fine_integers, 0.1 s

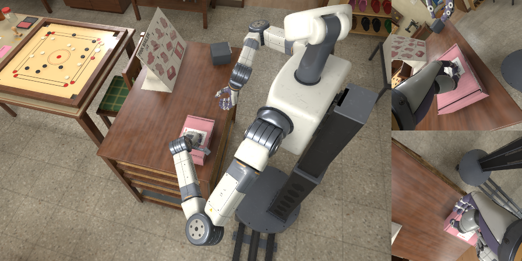R 384 -20 999, 74 27 -61, -58 -21 -79, 21, tips 15 29 124, 21 65 125, 4 65 125, -12 65 121, -27 67 109. L 363 225 900, 1 -1 -100, -35 94 -1, 0, tips 33 -78 95, 29 -105 123, 5 -40 64, -10 -37 59, -22 -38 54. Base. Camera -38 652 1965, 36 -40 -84, -81 -59 -7
38430,-1951,99864,-19007,13259,-6525,2064,1531,2940,12389,2114,6507,12485,413,6500,12546,-1219,6525,12138,-2737,6748,10937,36282,22480,90010,-5538,30867,-178,0,3289,-7755,9459,2876,-10483,12260,531,-3995,6394,-951,-3728,5897,-2211,-3765,5446,0,0,0

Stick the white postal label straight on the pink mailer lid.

38445,-1945,99845,-19008,13261,-6526,2070,1510,2978,12391,2117,6546,12488,410,6575,12543,-1220,6512,12126,-2730,6754,10935,35245,22158,89910,-5494,30906,-46,0,3271,-7786,9429,3024,-10462,12301,529,-3997,6386,-950,-3731,5887,-2205,-3772,5449,6,4,2
